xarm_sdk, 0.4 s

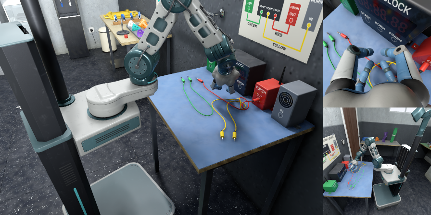R 593 -146 78, 53 32 -78, -20 -85 -49, 34, tips 0 -27 158, 26 0 158, 0 26 158, -27 0 158. Base. Camera -185 -718 614, 47 66 -58, 80 -60 -4
arm.set_servo_cartesian([592.9, -146.2, 77.5, -148.1, -23.1, -26.6])
arm.set_gripper_position(179)
arm.move_thumb(0.0, -26.6, 157.8)
arm.move_index(26.2, 0.0, 157.9)
arm.move_middle(0.0, 26.3, 157.7)
arm.move_ring(-26.7, 0.0, 157.6)
base.move(0.0, 0.0, 0.0)

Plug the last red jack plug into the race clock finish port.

arm.set_servo_cartesian([604.3, -65.9, 72.9, -142.7, -27.3, -2.6])
arm.set_gripper_position(178)
arm.move_index(26.3, 0.0, 157.9)
arm.move_middle(0.0, 26.2, 157.7)
arm.move_ring(-27.5, 0.0, 157.6)
